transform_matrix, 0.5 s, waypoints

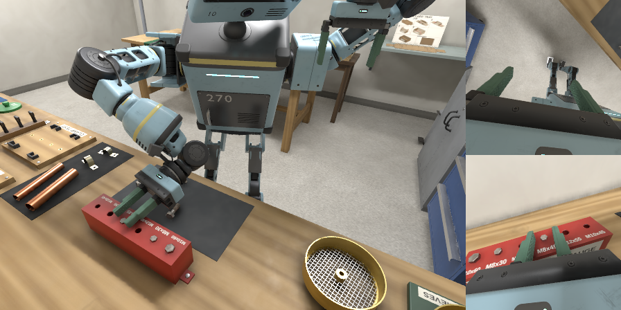R 629 -193 82, 79 -56 -25, -57 -82 4, 34. L 323 287 352, 0 0 -100, 0 -100 0, 110. Base. Camera 968 60 504, -81 -5 -58, -8 100 2
right matrix: 0.224 -0.571 0.790 0.629 -0.108 -0.820 -0.562 -0.193 0.969 0.041 -0.245 0.082; gripper: 0.034
left matrix: 1.000 0.000 0.000 0.323 0.000 -1.000 0.000 0.287 0.000 0.000 -1.000 0.352; gripper: 0.110
base: 0.000 0.000 0.000

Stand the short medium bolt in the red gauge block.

right matrix: 0.578 -0.345 0.740 0.582 0.194 -0.822 -0.535 -0.170 0.793 0.453 -0.408 0.101
